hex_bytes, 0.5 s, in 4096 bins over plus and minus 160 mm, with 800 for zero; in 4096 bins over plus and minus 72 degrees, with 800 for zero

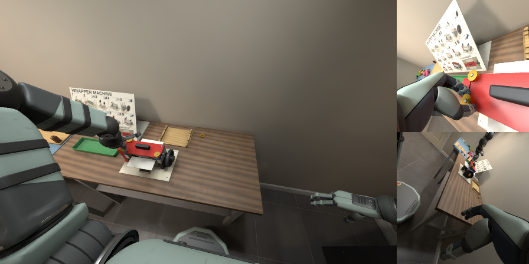R 430 496 93, 0 100 0, -81 0 58, 79, tips 13 -7 104, 20 85 106, 5 85 105, -9 34 55. L -363 534 367, 0 100 0, 69 0 -72, 19, tips 13 -17 104, 20 -46 105, 5 -50 105, -8 -34 50. Base. Camera 685, 0 75 66, 100 0 0

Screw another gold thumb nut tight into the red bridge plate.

7FA8068018008008000408008008008008008008008008008008008007B48548067FE807A22F5B7EB7CF7FA7F282D7EE7FF8197FE8007F07E4800800800
